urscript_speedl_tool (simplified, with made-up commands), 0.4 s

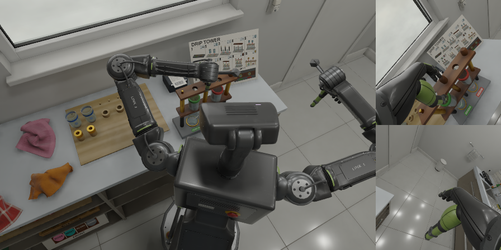R 604 806 626, -1 100 0, 93 1 37, 96, tips 15 -12 123, 21 106 124, 4 106 125, -13 107 122, -28 104 102. L 103 795 705, 1 100 7, 3 7 -100, 47, tips 15 -16 125, 24 -79 125, 6 -77 125, -10 -40 66, -21 -39 59. Base. Camera 1941, 2 85 52, 100 -3 0

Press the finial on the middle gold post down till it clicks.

right: speedl(in_tool([0.004, 0.002, 0.002, 0.00, 0.00, 0.00]), a=5)
right: rq_move(0)
right: set_thumb([0.000, 0.000, 0.000])
right: set_index([0.000, 0.000, 0.000])
right: set_middle([0.000, 0.000, 0.000])
right: set_ring([0.000, 0.000, 0.000])
right: set_little([0.000, 0.000, 0.000])
left: speedl(in_tool([0.001, -0.004, -0.045, 0.00, 0.00, 0.00]), a=5)
left: rq_move(140)
left: set_thumb([0.000, 0.000, 0.000])
left: set_index([-0.001, 0.006, 0.000])
left: set_middle([0.000, 0.000, 0.000])
left: set_ring([0.000, 0.000, 0.000])
left: set_little([0.000, 0.000, 0.000])
set_base([0.000, 0.000, 0.000])
